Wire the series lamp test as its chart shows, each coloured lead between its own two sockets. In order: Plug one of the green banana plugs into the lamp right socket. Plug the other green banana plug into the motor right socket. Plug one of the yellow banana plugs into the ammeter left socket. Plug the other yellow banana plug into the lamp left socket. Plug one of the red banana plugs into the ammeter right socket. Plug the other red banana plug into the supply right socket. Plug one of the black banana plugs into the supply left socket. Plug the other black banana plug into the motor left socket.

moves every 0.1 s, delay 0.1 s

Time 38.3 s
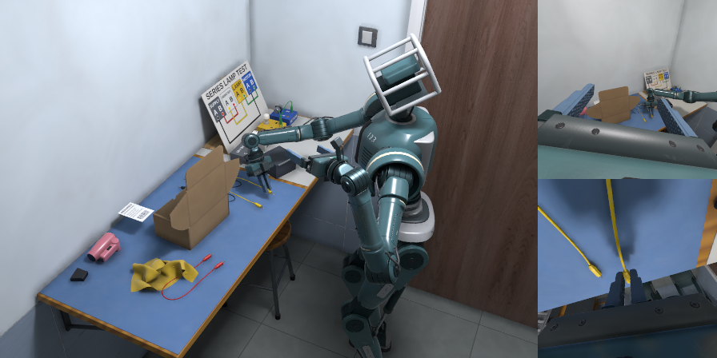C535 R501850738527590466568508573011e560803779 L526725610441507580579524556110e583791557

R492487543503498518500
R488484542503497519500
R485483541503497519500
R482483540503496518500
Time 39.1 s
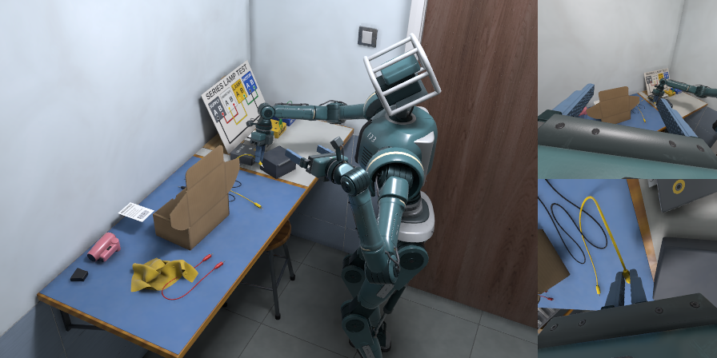C535 R488837773479594474548534581011e574796798 L526725610441507580579524556110e583791557

R481489542506494517500
R485492544507493517500
R489495545507493517500
R496498545508493516500
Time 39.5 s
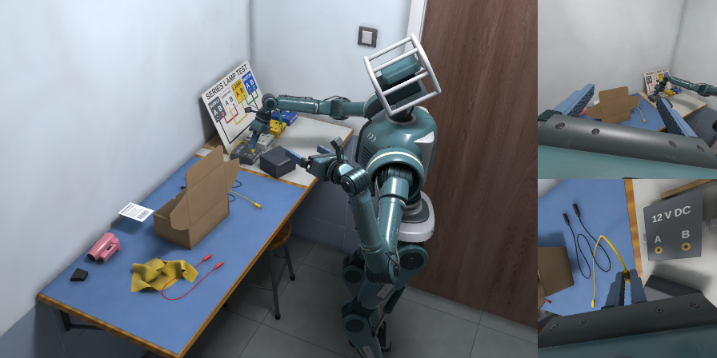C535 R481833791458588479530536588011e580794803 L526725610441507580579524556110e583791557

R502500546509493516500
R509501544510493515500
R514502542510493515500
R519502540511493515500e537493515
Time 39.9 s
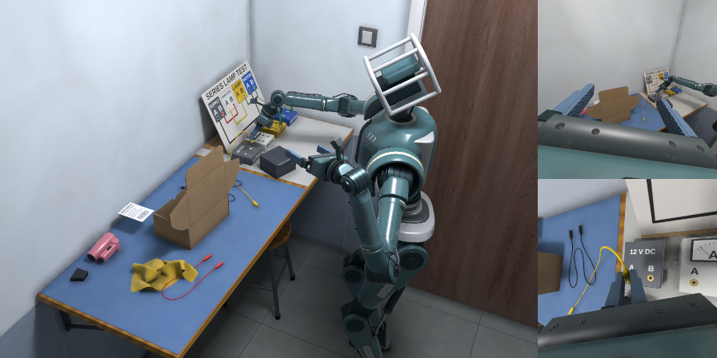C535 R483833811441579485513529595011e591794808 L526725610441507580579524556110e583791557

R523503538511494514500
R525504533512494514500
R523506527512495515500
R515510517511496513500
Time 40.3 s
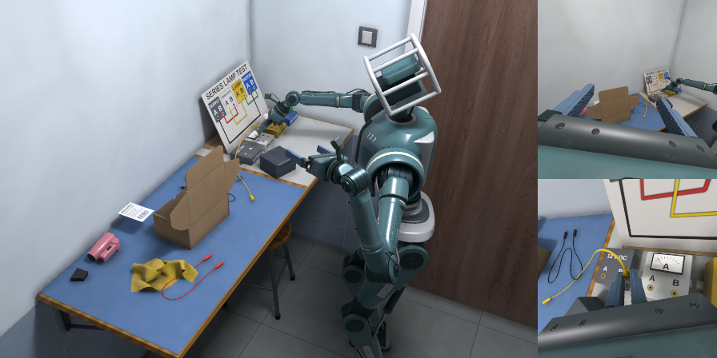C535 R493834827424565492499511599011e608790813 L526725610441507580579524556110e583791557

R506513508509497511500
R501512503507498508500
R500508502504499505500
hold
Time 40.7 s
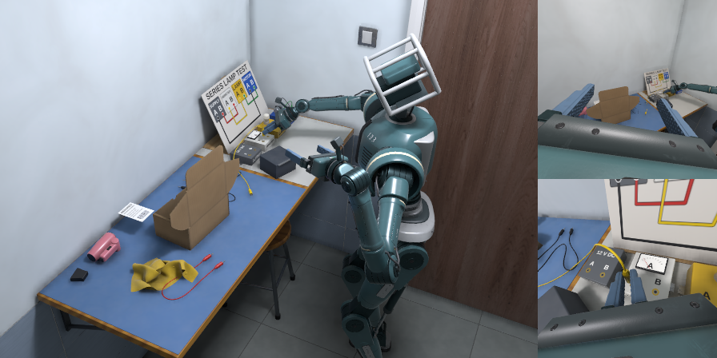C535 R495839829417556495495501600011e612794812 L526725610441507580579524556110e583791557

R500501500501500501500
hold
R500500500500500500500
hold
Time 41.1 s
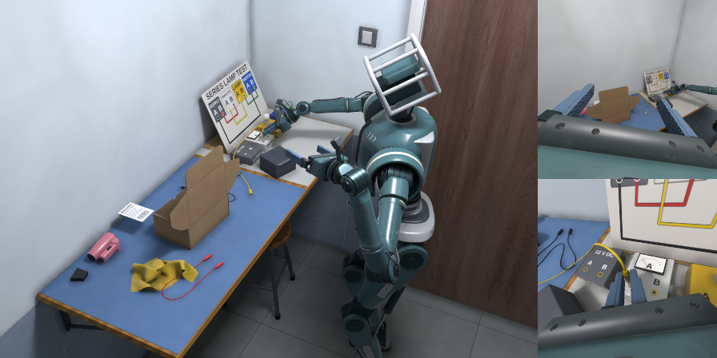C535 R495839830416555496495500600011e612794812 L526725610441507580579524556110e583791557

hold
R499501500
R498502500
R498504501
R499505501
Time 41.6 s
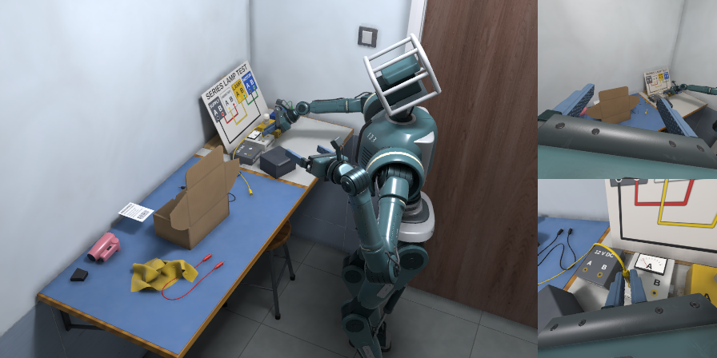C535 R494840830416555496495500600011e611795811 L526725610441507580579524556110e583791557

R500506500
R500506500
R500508500
R500510500
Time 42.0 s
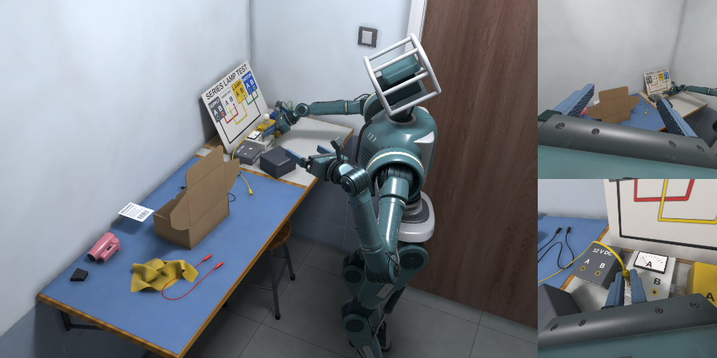C535 R494842830416554496495500600011e611797810 L526725610441507580579524556110e583791557

R501517500500500498500
R501521501500500496500
R502520501500500495500
R503525501501500494500
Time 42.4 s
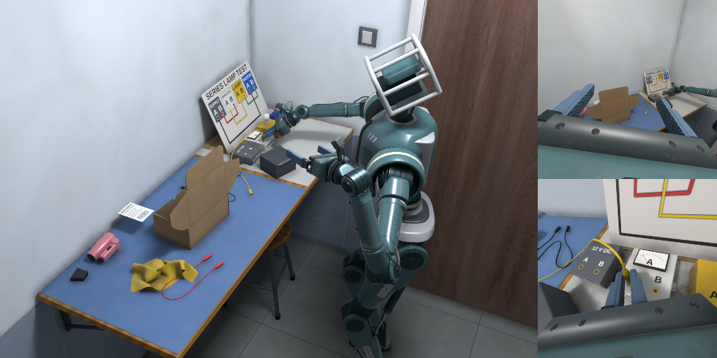C535 R494844830416554495495500600011e609799809 L527725610441507580579524556110e583791557

hold
R502523500
R501511500500500497500
R500502500500500499500
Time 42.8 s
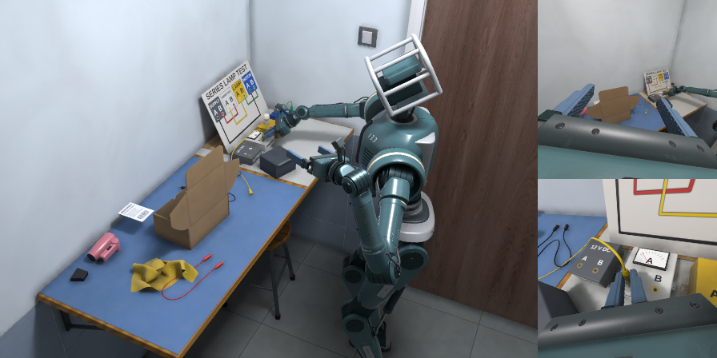C535 R494845830416555496495499600011e610799809 L527725610441507580579524556110e583791557

R500500500
R500500500500500500500
hold
hold
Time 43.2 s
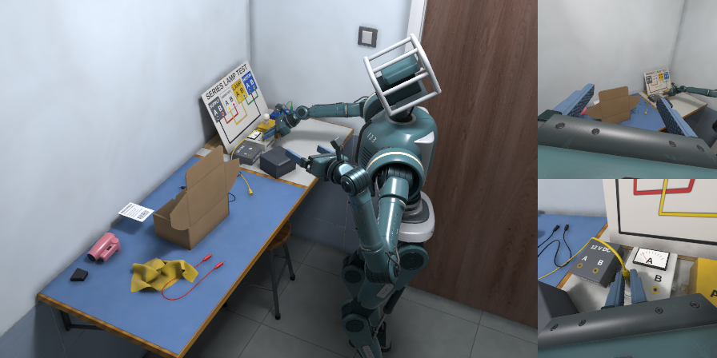C535 R494845830416554496495499600011e611799809 L526725610441507580579524556110e583791557

R500506501500500498500
R501512501500500496500
R501517501500500495500
R502522501500500494500
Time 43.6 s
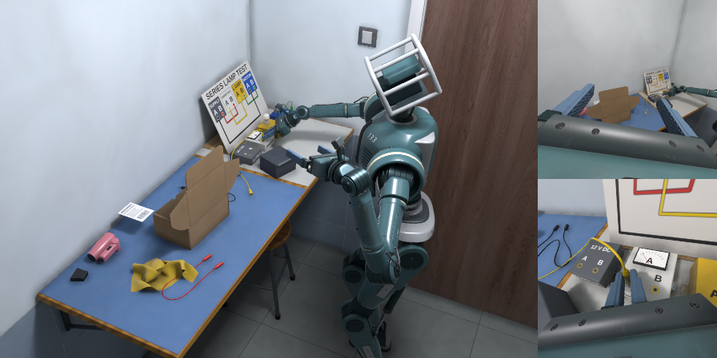C535 R494845830417555496495500600011e610799809 L527725610441507580579524556110e583791557

R502525501500500494500
R503527501500500493500
R503528501
R502520501500500495500
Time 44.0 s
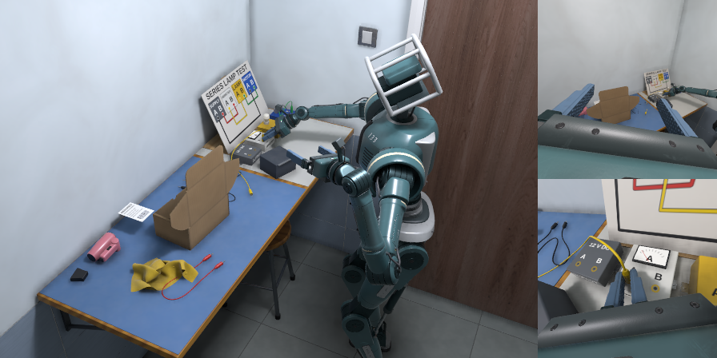C535 R495846830417556496495500600011e609800809 L527725610441507580579524556110e583791557

R501509501500500498500
R500497500500500501500
R499495500
hold
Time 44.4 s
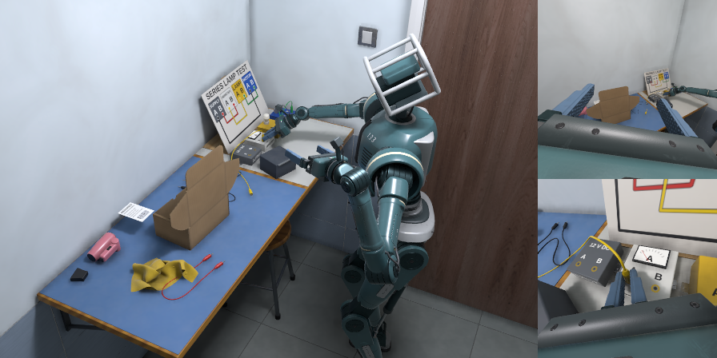C535 R495846830417556495495500600011e610799809 L526725611441508580579524556110e583791557

hold
hold
R499494501500500502517
hold
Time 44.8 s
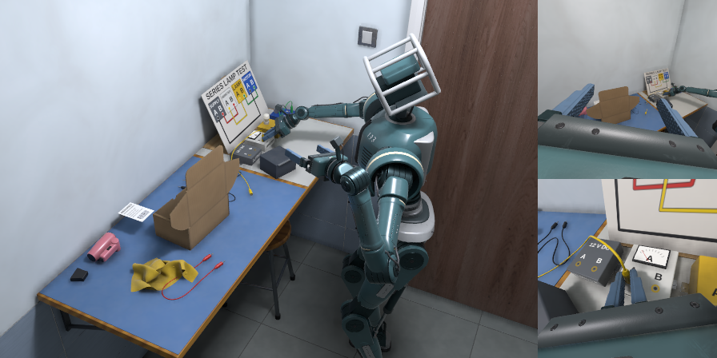C535 R494845830416555496495500600017e610799809 L526725611441507580579524556110e583791557

R502502499
hold
R501502499
R505497500e505492504
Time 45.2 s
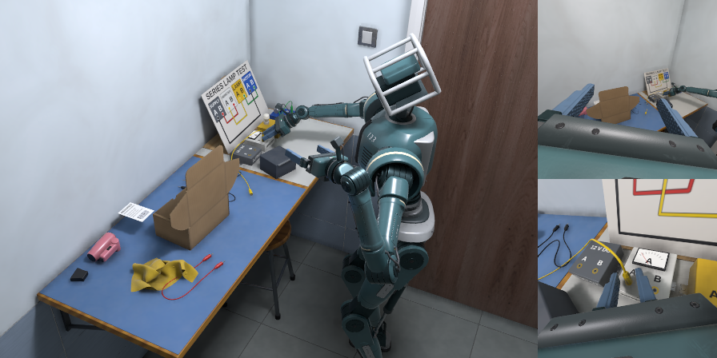C535 R494845830416555496495500600028e610799809 L526725610441507580579524556110e583791557

R511494501499501499500
R518490502498502496500
R523487499496504494500
R520483491493507491500
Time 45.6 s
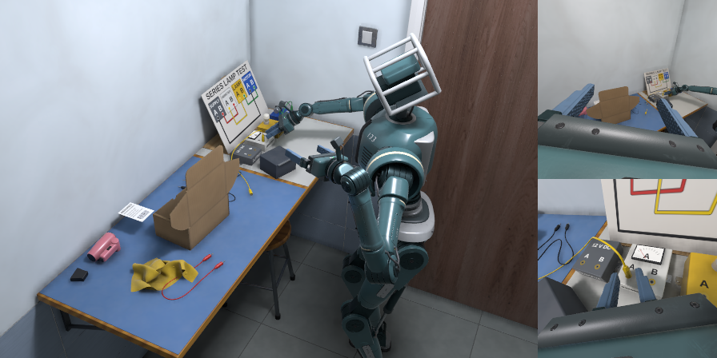C535 R501841830419558497498503600028e616789814 L526725610441507580579524556110e583791557

R514485481491509488500
R505489474490510487500
R498492470490511487500
R494494468490511486500
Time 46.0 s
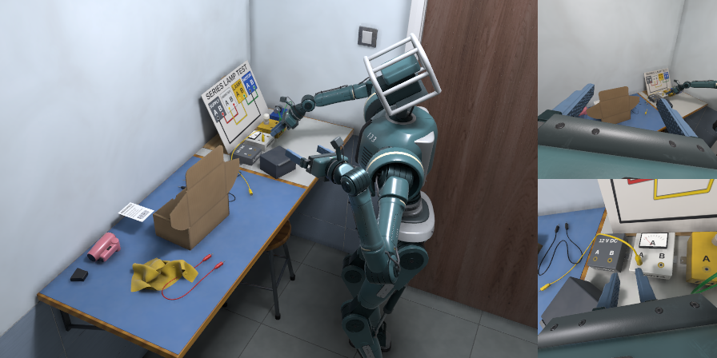C535 R504836820430572499514515598028e616778817 L526725610441507580579524556110e583791557

R491495468490511486500
R490497468490511486500
R489498469490511487500
R489499468490511487500
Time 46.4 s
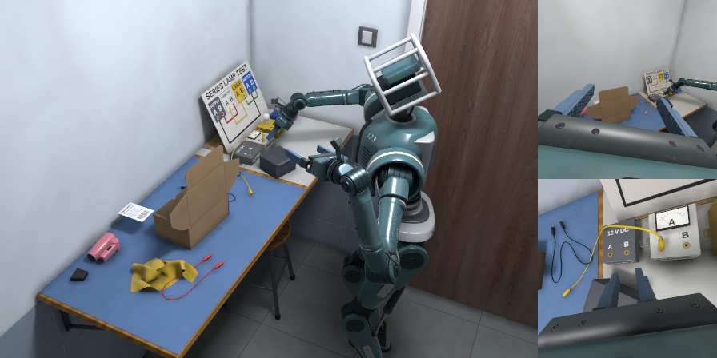C535 R500834805448585497536525590028e605789813 L526725610441507580579524556110e583791557

R489499468490510486500
R488500468490510486500
R488500468490510487500
R488500467490510487500
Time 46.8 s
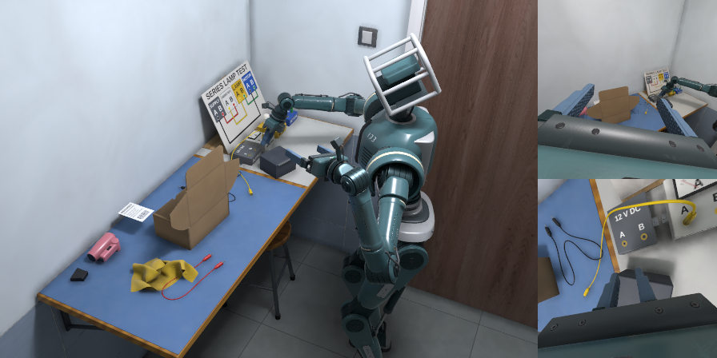C535 R495834793462592491552529580028e590796807 L526725610441507580579524556110e583791557

R488500468490511486500
R487501468491511486500
R487502468491510487500
R487503468490510487500
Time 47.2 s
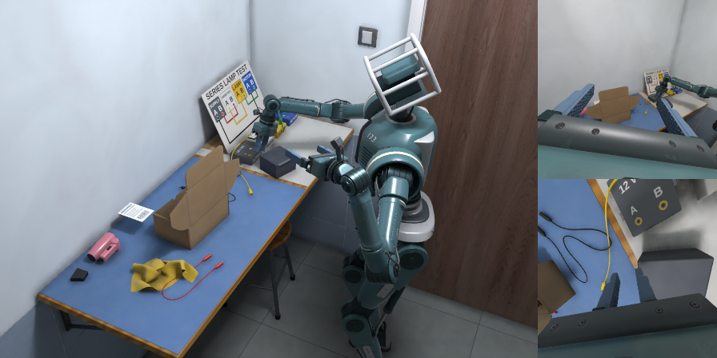C535 R490834779480596482569527567028e574798797 L526725610441507580579524556110e583791557

R488504468490511487500
R488504467490511487500
R487505467490510487500
R487508468491510487500
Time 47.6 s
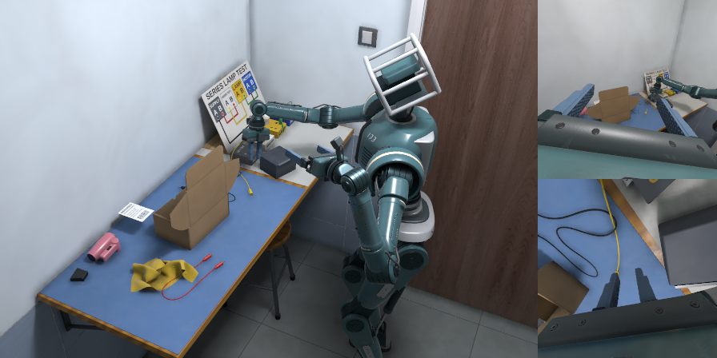C535 R484836763497595468585519549028e561797786 L526725610441507580579524556110e583791557

R488510469491511487500
R491514471490511487500
R493518475490510487500
R497521482491509488500
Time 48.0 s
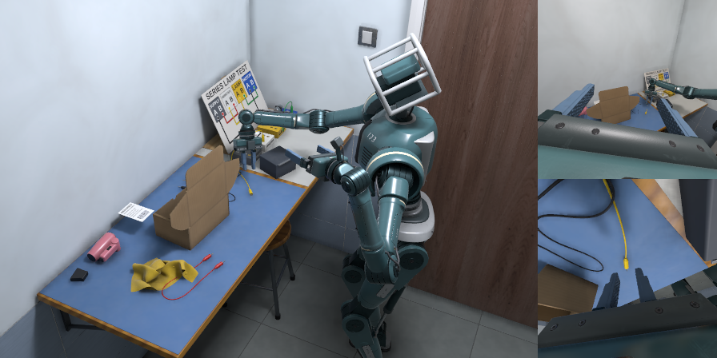C535 R481842752508589456593509535028e551795773 L526725610441507580579524556110e583791557

R500520489493508490500
R502514494495506493500
R501507497497504496500
R501503499
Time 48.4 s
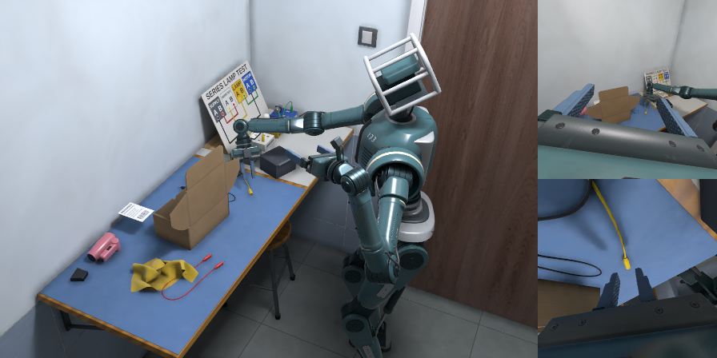C535 R481848749514584448596501526028e547792767 L526725610441507580579524556110e583791557

hold
hold
hold
R500511495500501500495
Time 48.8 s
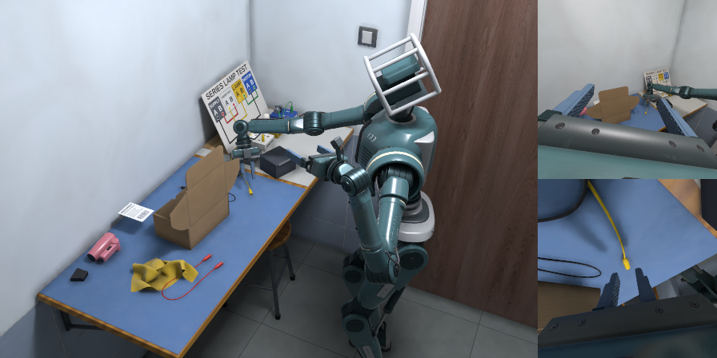C535 R481848749514584448597501526028e547792767 L526725610441507580579524556110e583791557

R501521490
R502523487
R502518489
R502513492
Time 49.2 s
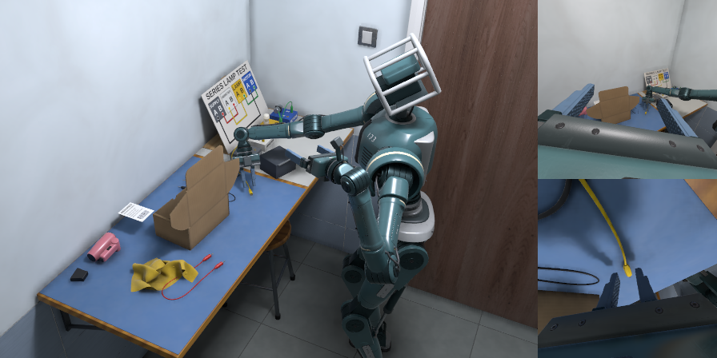C535 R482857744513584447597500525023e547795763 L526725610441507580579524556110e583791557

R501509494
R500505496
R500502498
hold
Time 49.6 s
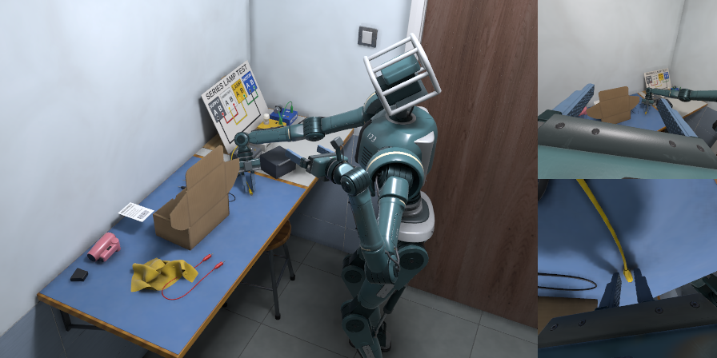C535 R482859742513584447597500525023e547796762 L526725610441507580579524556110e583791557

R500500501
R500500501500500500477
R500500500
hold
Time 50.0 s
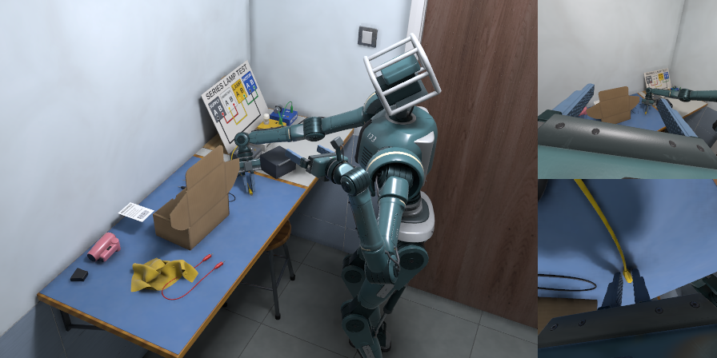C535 R482859743513584447597500525012e547796762 L526725610441507580579524556110e583791557

hold
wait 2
R500494500
R499488500501500500500
R499480502504499502500
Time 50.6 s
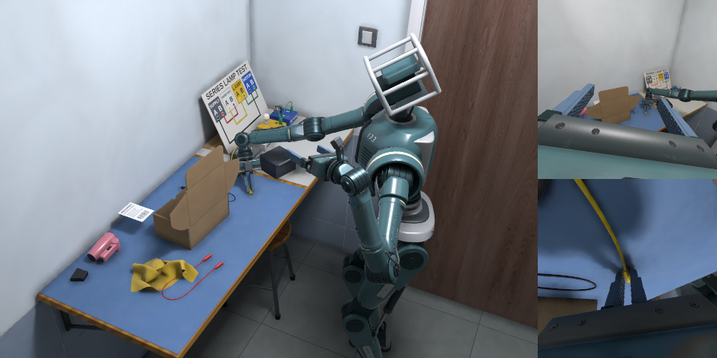C535 R482857743513584448597500525011e548796763 L526725610441507580579524556110e583791557

R500474504507499503500
R500468514510498504500e510499522
R499464525513497505500e507491524
R499464536514497506500e508488525
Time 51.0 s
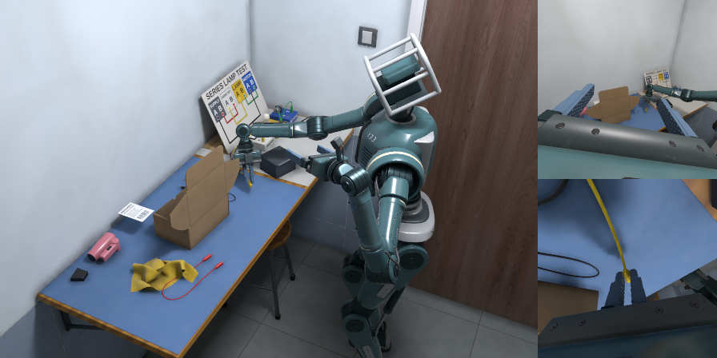C535 R482846747510591459596502527011e552797772 L526725610441507580579524556110e583791557

R500466543515497507500e508487525
R502470549515497507500e509486526
R504474552516497506500e511487526
R506479553516498506500e514489526
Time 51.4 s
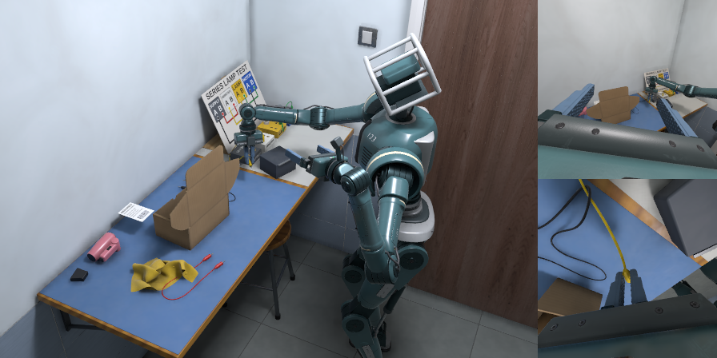C535 R482832766501598480594506532011e556791783 L526725610441507580579524556110e583791557

R508482554515498507500
R510486556515497507500
R513490557516497506500
R514493557516497506500
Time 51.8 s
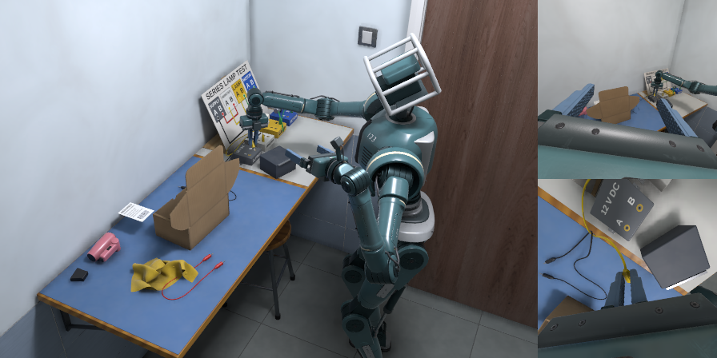C535 R486825789491600503593507537011e565788795 L526725610441507580579524556110e583791557

R515496556515497507500
R517498556515497507500
R518500555516498507500
R519503554516498507500e537494522
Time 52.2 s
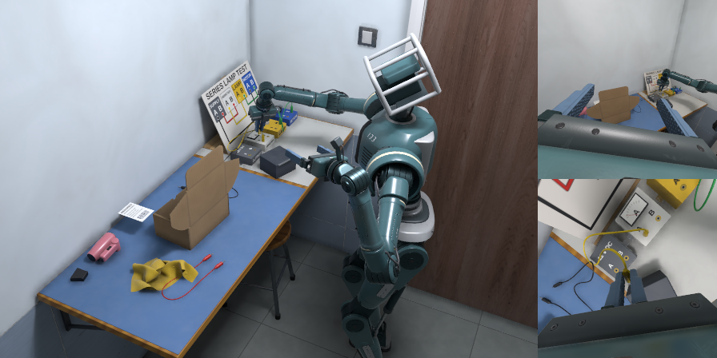C535 R493823813481595525590507543011e578787805 L526725610441507580579524556110e583791557

R520505554516497507500e538491521
R520507554515497507500
R520509552515497507500
R521511551515498507500
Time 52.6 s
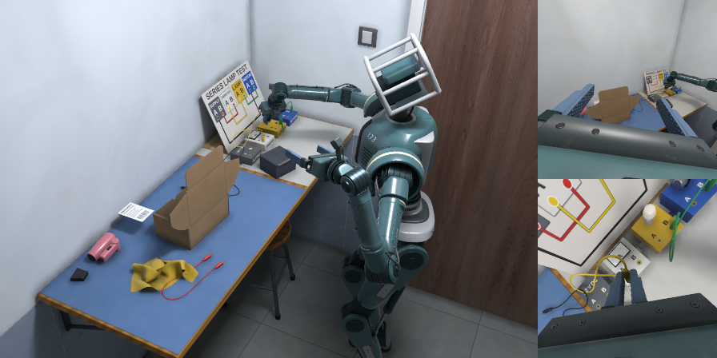C535 R501825836470584545588506548011e594784813 L526725610441507580579524556110e583791557

R520514549516498507500
R517518541516497507500
R512520531515497507500
R506520518514498506500
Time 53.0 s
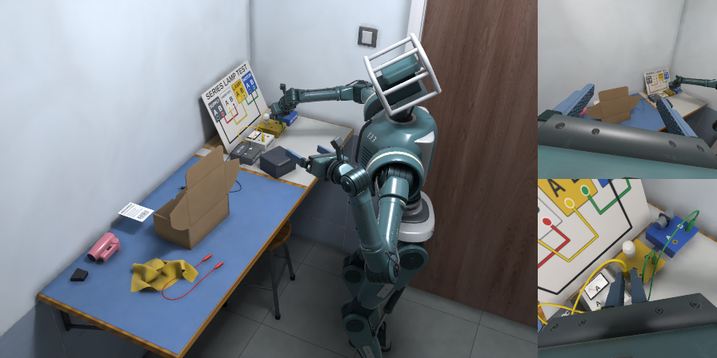C535 R509832856460568561585503552011e605782815 L526725610441507580579524556110e583791557

R502519507512498505500
R500514501508498504500
R499507500505499502500
R499503500
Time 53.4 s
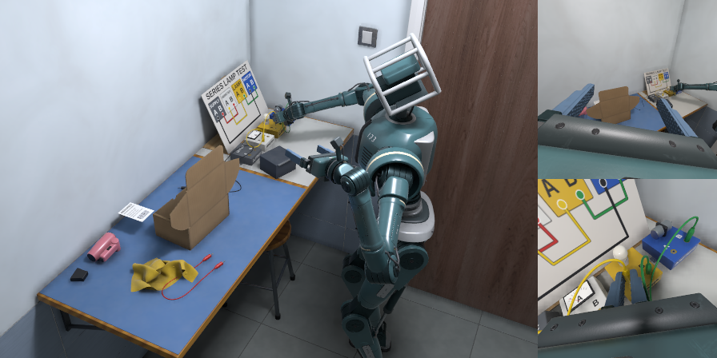C535 R509839859454556569584501555011e606785815 L526725610441507580579524556110e583791557

R500502500501500500500
hold
hold
R500499500
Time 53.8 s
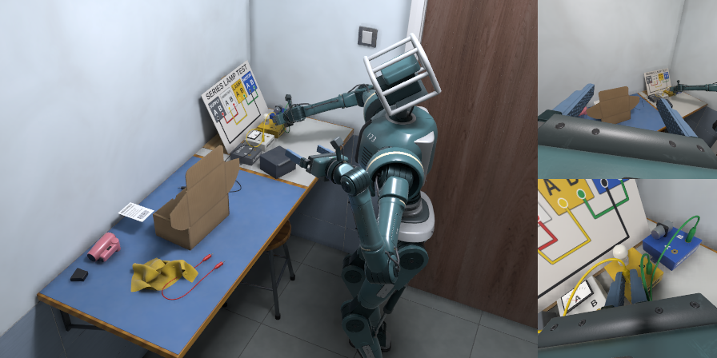C535 R509839859454554570584500555011e606785815 L526725610441507580579524556110e583791557

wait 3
R500501500
R500503499
R500505499
R500506500
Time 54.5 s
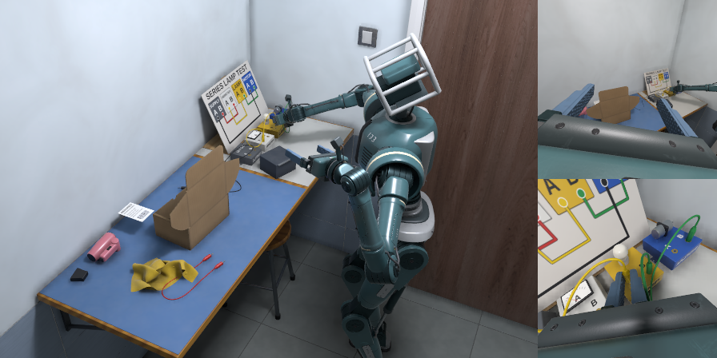C535 R509840859454554570584500555011e605786814 L526725610441507580579524556110e583791557

R500506500
R500507499
R500508499
R500511500
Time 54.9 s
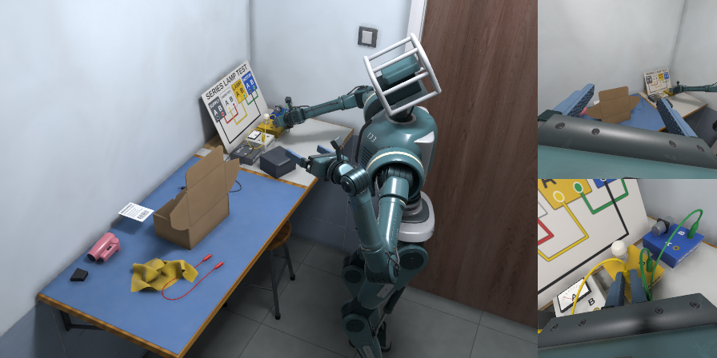C535 R509842858454554570584500555011e605787814 L526725610441507580579524556110e583791557

R500517500498500499500
R500519499497500498500
R501522498496500497500
R501526497494500497500
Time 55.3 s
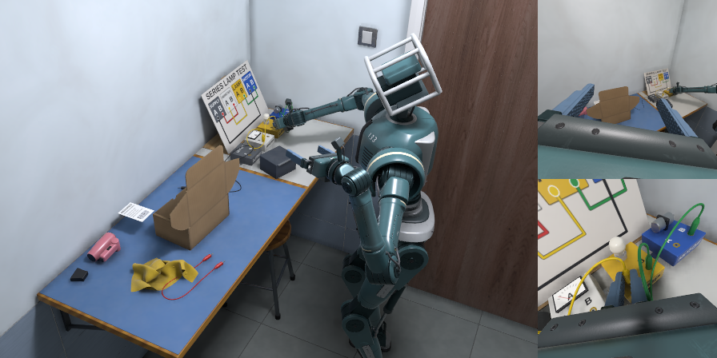C535 R510846859454555570584500554012e604789813 L527725610441507580579524556110e583791557

R500523498
R500518498496499497500
R500508499499499498500e499497501
R499497500501499500500
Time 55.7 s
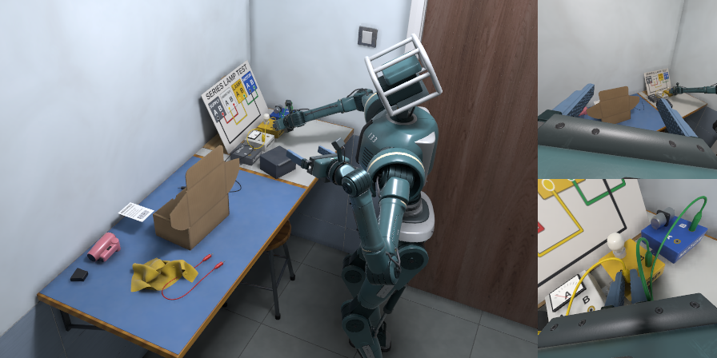C535 R510846859454555570584500555011e604789813 L527725610441507580579524556110e583791557

R499495500
R499495500500500501500
hold
hold
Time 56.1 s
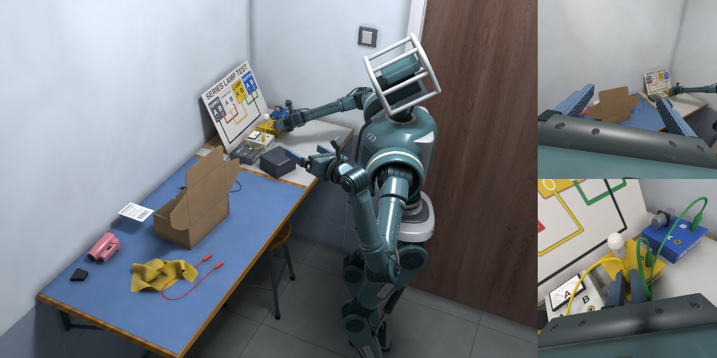C535 R510846859454555570584500555011e604788813 L526725611441508580579524556110e583791557

R499495500501500501516
hold
hold
hold
R501502499
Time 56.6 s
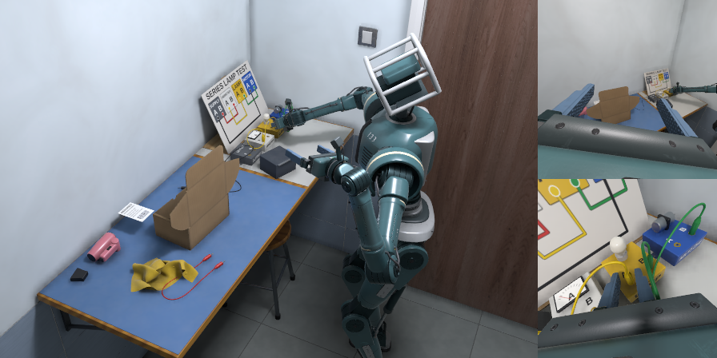C535 R509845859454554570584500555027e604788813 L526725610441507580579524556110e583791557

R503498495
R506494491500499499500
R510490486499497496500
R513487480498496493500
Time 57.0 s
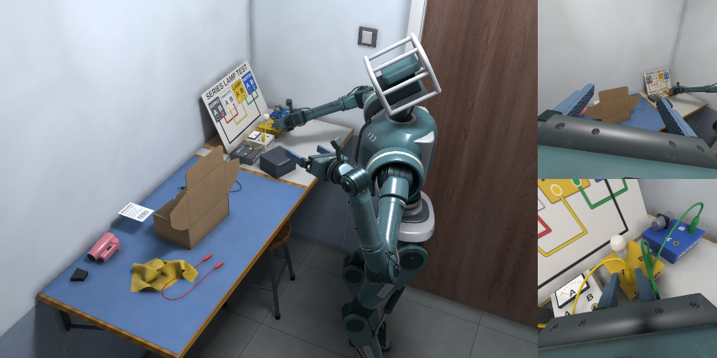C535 R512842855454556569583499556027e607785815 L526725610441507580579524556110e583791557

R517483473497494489500
R519482467497492487500
R519485462496490485500
R518489459496490484500
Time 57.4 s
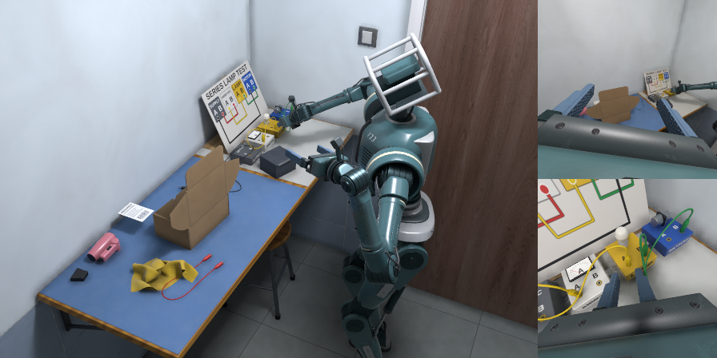C535 R519835841457566561574487566027e613774818 L526725610441507580579524556110e583791557

R517492458496490484500
R517494457496490485500
R517495457496490485500
R516495456496490484500
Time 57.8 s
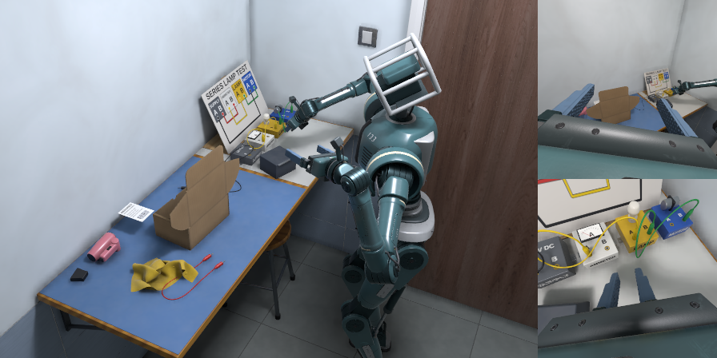C535 R527833823465578552560476576027e615770818 L526725610441507580579524556110e583791557

R515496456496490484500
R515497456496490484500
R516497456496491485500
R515497455496491485500
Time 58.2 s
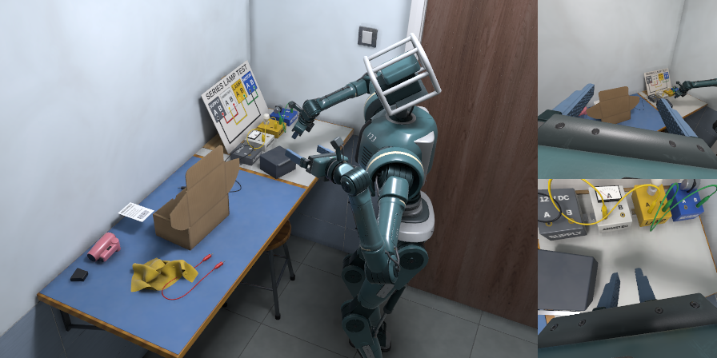C535 R533831807476586544543469585027e611774818 L526725610441507580579524556110e583791557

R515498456496490484500
R515498456496490484500
R515499459496490484500e474518492
R514499462496490485500
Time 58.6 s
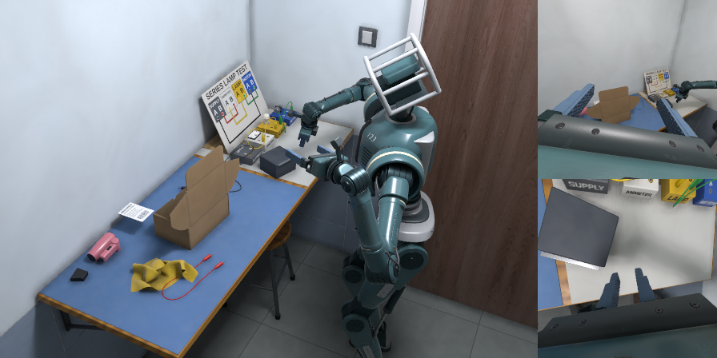C535 R540830788490593537523466591027e602782815 L526725610441507580579524556110e583791557

R511499469497491486500e476511492
R509499476497493488500e479506493
R506499485498495492500e486501496
R504500491498497495500e492499498
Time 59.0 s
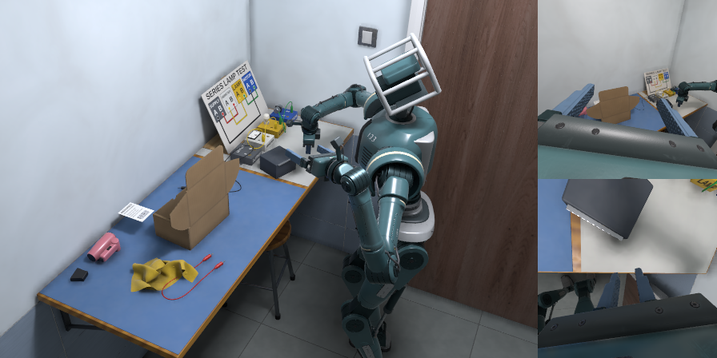C535 R545830776505595532505468594027e593785812 L526725610441507580579524556110e583791557

R502500496499499497500e496497500
Re498498500
hold
hold
